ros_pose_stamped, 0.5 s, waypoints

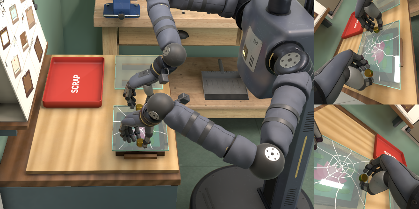R 507 54 70, 1 0 -100, 94 -34 1, 26, tips 15 26 125, 21 68 126, 4 67 125, -13 68 122, -28 70 109. L 532 230 69, 0 1 -100, -44 90 1, 26, tips 14 -26 124, 21 -67 126, 4 -67 125, -13 -68 122, -27 -70 109. Base. Camera 755 1415 1092, -18 -79 -59, -98 20 3
right_pose: {position: {x: 0.5072, y: 0.0538, z: 0.0698}, orientation: {x: 0.818, y: 0.575, z: 0.004, w: 0.000}}
right_gripper: {position: 0.0263}
right_thumb: {thumb_x: 0.0153, thumb_y: 0.0260, thumb_z: 0.1245}
right_index: {index_x: 0.0207, index_y: 0.0679, index_z: 0.1258}
right_middle: {middle_x: 0.0042, middle_y: 0.0668, middle_z: 0.1249}
right_ring: {ring_x: -0.0126, ring_y: 0.0681, ring_z: 0.1220}
right_little: {little_x: -0.0277, little_y: 0.0701, little_z: 0.1094}
left_pose: {position: {x: 0.5316, y: 0.2300, z: 0.0692}, orientation: {x: -0.227, y: 0.974, z: 0.005, w: 0.000}}
left_gripper: {position: 0.0258}
left_thumb: {thumb_x: 0.0144, thumb_y: -0.0264, thumb_z: 0.1243}
left_index: {index_x: 0.0211, index_y: -0.0672, index_z: 0.1256}
left_middle: {middle_x: 0.0038, middle_y: -0.0671, middle_z: 0.1248}
left_ring: {ring_x: -0.0126, ring_y: -0.0683, ring_z: 0.1221}
left_little: {little_x: -0.0273, little_y: -0.0699, little_z: 0.1095}
base: {forward: 0.0000, left: 0.0000, turn_left: 0.000}

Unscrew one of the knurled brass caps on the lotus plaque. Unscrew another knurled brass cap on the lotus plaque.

right_pose: {position: {x: 0.5057, y: 0.0546, z: 0.0688}, orientation: {x: 0.967, y: 0.254, z: -0.001, w: -0.001}}
right_gripper: {position: 0.0045}
right_thumb: {thumb_x: 0.0162, thumb_y: 0.0390, thumb_z: 0.1213}
right_index: {index_x: 0.0207, index_y: 0.0593, index_z: 0.1239}
right_middle: {middle_x: 0.0043, middle_y: 0.0627, middle_z: 0.1250}
right_ring: {ring_x: -0.0126, ring_y: 0.0598, ring_z: 0.1211}
right_little: {little_x: -0.0278, little_y: 0.0615, little_z: 0.1095}
left_pose: {position: {x: 0.5322, y: 0.2290, z: 0.0688}, orientation: {x: 0.126, y: 0.992, z: -0.001, w: 0.002}}
left_gripper: {position: 0.0039}
left_thumb: {thumb_x: 0.0158, thumb_y: -0.0399, thumb_z: 0.1213}
left_index: {index_x: 0.0207, index_y: -0.0588, index_z: 0.1239}
left_middle: {middle_x: 0.0038, middle_y: -0.0629, middle_z: 0.1249}
left_ring: {ring_x: -0.0126, ring_y: -0.0600, ring_z: 0.1211}
left_little: {little_x: -0.0274, little_y: -0.0613, little_z: 0.1095}
